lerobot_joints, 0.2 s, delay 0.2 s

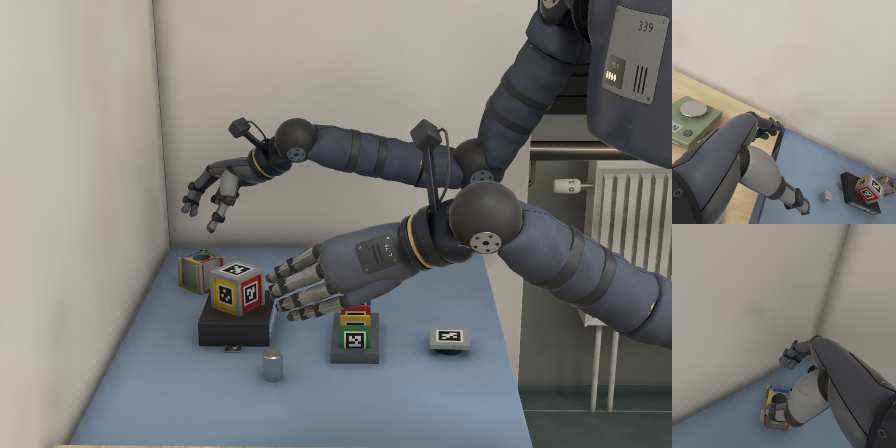R joints 18 19 8 84 -12 -58 77, 634 -475 133, 55 6 -83, 31 -94 13, 60, tips 15 9 125, 24 85 126, 6 84 125, -10 40 66, -21 39 60. L joints 22 16 1 101 52 -70 41, 604 155 275, 11 -85 -52, -98 -17 8, 96, tips 15 12 123, 21 -106 124, 4 -106 125, -13 -107 122, -28 -104 102. Torso joints 874. Camera 910 1201 718, -28 -90 -34, -95 30 -1
{"right_j1.pos": 17.8, "right_j2.pos": 19.4, "right_j3.pos": 7.6, "right_j4.pos": 84.0, "right_j5.pos": -12.4, "right_j6.pos": -58.0, "right_j7.pos": 76.6, "right_grip.pos": 63, "right_thumb_x.pos": 15.0, "right_thumb_y.pos": 9.3, "right_thumb_z.pos": 124.6, "right_index_x.pos": 23.7, "right_index_y.pos": 84.9, "right_index_z.pos": 125.6, "right_middle_x.pos": 6.3, "right_middle_y.pos": 83.8, "right_middle_z.pos": 125.3, "right_ring_x.pos": -10.1, "right_ring_y.pos": 40.4, "right_ring_z.pos": 65.8, "right_little_x.pos": -21.3, "right_little_y.pos": 39.4, "right_little_z.pos": 59.7, "left_j1.pos": 22.2, "left_j2.pos": 16.2, "left_j3.pos": 0.7, "left_j4.pos": 101.3, "left_j5.pos": 52.3, "left_j6.pos": -70.4, "left_j7.pos": 41.1, "left_grip.pos": 100, "left_thumb_x.pos": 15.0, "left_thumb_y.pos": 12.0, "left_thumb_z.pos": 123.1, "left_index_x.pos": 21.1, "left_index_y.pos": -105.6, "left_index_z.pos": 124.2, "left_middle_x.pos": 4.0, "left_middle_y.pos": -106.2, "left_middle_z.pos": 125.3, "left_ring_x.pos": -12.6, "left_ring_y.pos": -106.9, "left_ring_z.pos": 121.5, "left_little_x.pos": -28.1, "left_little_y.pos": -104.4, "left_little_z.pos": 102.2, "t1.pos": 874.0}

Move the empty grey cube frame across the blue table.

{"right_j1.pos": 16.5, "right_j2.pos": 23.5, "right_j3.pos": 3.1, "right_j4.pos": 74.8, "right_j5.pos": -9.5, "right_j6.pos": -45.8, "right_j7.pos": 71.5, "right_grip.pos": 65, "right_thumb_x.pos": 15.1, "right_thumb_y.pos": 8.1, "right_thumb_z.pos": 124.5, "right_index_x.pos": 23.7, "right_index_y.pos": 85.4, "right_index_z.pos": 125.3, "right_middle_x.pos": 6.3, "right_middle_y.pos": 85.7, "right_middle_z.pos": 125.2, "right_ring_x.pos": -10.1, "right_ring_y.pos": 40.4, "right_ring_z.pos": 65.9, "right_little_x.pos": -21.1, "right_little_y.pos": 39.5, "right_little_z.pos": 59.8, "left_j1.pos": 22.2, "left_j2.pos": 16.2, "left_j3.pos": 0.7, "left_j4.pos": 101.3, "left_j5.pos": 52.3, "left_j6.pos": -70.5, "left_j7.pos": 41.1, "left_grip.pos": 100, "left_thumb_x.pos": 15.0, "left_thumb_y.pos": 12.0, "left_thumb_z.pos": 123.1, "left_index_x.pos": 21.1, "left_index_y.pos": -105.6, "left_index_z.pos": 124.2, "left_middle_x.pos": 4.0, "left_middle_y.pos": -106.2, "left_middle_z.pos": 125.3, "left_ring_x.pos": -12.6, "left_ring_y.pos": -106.9, "left_ring_z.pos": 121.5, "left_little_x.pos": -28.1, "left_little_y.pos": -104.4, "left_little_z.pos": 102.2, "t1.pos": 873.5}
